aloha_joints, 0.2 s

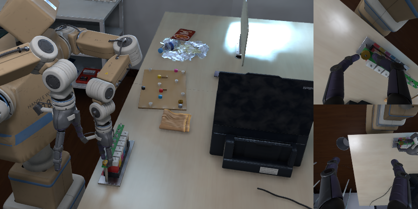R joints 153 36 -113 125 -75 49 85, 280 -249 385, 0 0 -100, 0 100 0, 126, tips 0 -74 146, 0 74 147. L joints 98 -10 -107 102 -71 3 154, 275 17 117, 0 0 -100, -68 73 0, 30, tips 0 24 146, 0 -23 146. Torso joints 500. Base. Camera 714 -1018 1094, -19 82 -55, 97 25 2
[1.705, -0.168, -1.868, 1.775, -1.241, 0.047, 2.681, 0.24, 0.000, 0.024, 0.146, 0.000, -0.023, 0.146, 2.675, 0.628, -1.966, 2.183, -1.312, 0.857, 1.492, 1.00, 0.000, -0.074, 0.146, 0.000, 0.074, 0.147, 0.500, 0.000, 0.000, 0.000]

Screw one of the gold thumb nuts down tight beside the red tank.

[1.659, -0.159, -1.836, 1.771, -1.290, 0.004, 2.993, 0.24, 0.000, 0.023, 0.146, 0.000, -0.023, 0.146, 2.675, 0.628, -1.966, 2.183, -1.312, 0.857, 1.492, 1.00, 0.000, -0.074, 0.146, 0.000, 0.074, 0.147, 0.500, 0.000, 0.000, 0.000]
